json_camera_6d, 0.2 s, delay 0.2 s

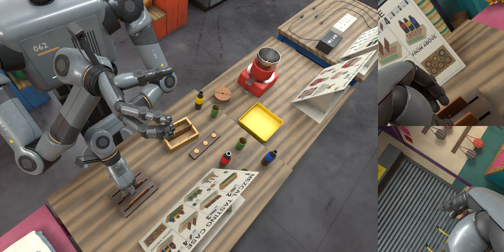R -42 -54 411, 100 -5 -3, 3 86 -51, 96, tips 17 -13 122, 29 106 123, 6 107 125, -18 107 121. L -239 230 854, -4 57 82, -68 -62 39, 19, tips 16 -29 123, 25 -65 124, 6 -65 124, -13 -41 66. Camera 979, 8 -51 -86
{"right": {"position": [-0.042, -0.054, 0.411], "rotation": [-0.056, -0.512, -0.857, 0.031, 0.857, -0.514], "gripper": 0.096, "thumb": [0.017, -0.013, 0.122], "index": [0.029, 0.106, 0.123], "middle": [0.006, 0.107, 0.125], "ring": [-0.018, 0.107, 0.121]}, "left": {"position": [-0.239, 0.230, 0.854], "rotation": [-0.731, 0.544, -0.413, -0.681, -0.618, 0.393], "gripper": 0.019, "thumb": [0.016, -0.029, 0.123], "index": [0.025, -0.065, 0.124], "middle": [0.006, -0.065, 0.124], "ring": [-0.013, -0.041, 0.066]}}

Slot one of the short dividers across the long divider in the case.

{"right": {"position": [-0.042, -0.054, 0.411], "rotation": [-0.056, -0.512, -0.857, 0.033, 0.857, -0.514], "gripper": 0.096, "thumb": [0.017, -0.013, 0.122], "index": [0.029, 0.106, 0.124], "middle": [0.006, 0.107, 0.125], "ring": [-0.018, 0.107, 0.121]}, "left": {"position": [-0.239, 0.250, 0.880], "rotation": [-0.731, 0.545, -0.410, -0.681, -0.624, 0.383], "gripper": 0.019, "thumb": [0.016, -0.029, 0.123], "index": [0.025, -0.065, 0.125], "middle": [0.006, -0.065, 0.124], "ring": [-0.013, -0.041, 0.066]}}
